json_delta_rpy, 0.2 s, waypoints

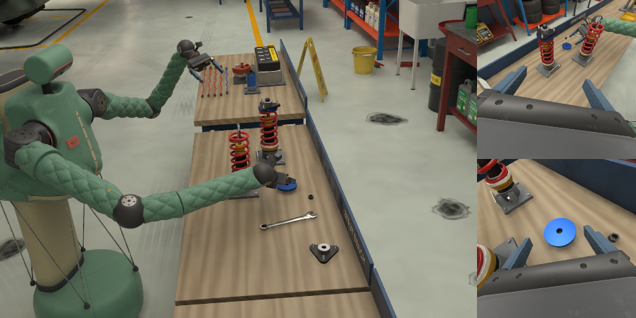R 1003 106 812, 16 83 -54, 98 -19 0, 102. L 587 526 1111, 74 -45 -50, -59 -79 -16, 110. Base. Camera 1389 -1640 1825, -27 85 -45, 96 27 -7

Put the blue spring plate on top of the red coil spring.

{"right": {"position": {"x": 7.6, "y": 21.5, "z": -16.3}, "rotation": {"roll": 0.0, "pitch": -0.1, "yaw": 0.0}}, "left": {"position": {"x": 0.0, "y": 0.1, "z": -0.2}}}
